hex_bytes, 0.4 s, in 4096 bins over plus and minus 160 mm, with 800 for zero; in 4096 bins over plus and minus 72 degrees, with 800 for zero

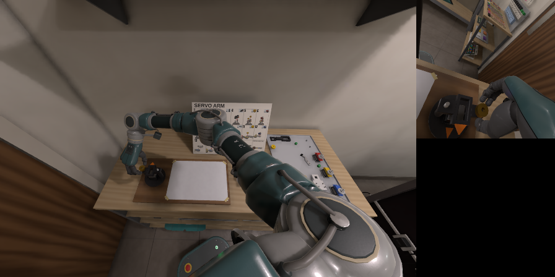R -308 578 309, 0 100 0, -36 0 -93, 30, tips 15 24 125, 24 69 125, 7 69 126, -10 40 66, -22 39 59. Base. Head -29 50. Camera 703, 0 77 64, 100 0 0

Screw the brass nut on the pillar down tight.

800800800800800800F298128B17D67F276B7EB7F47957E38008067DE80A8007E6800800800800800
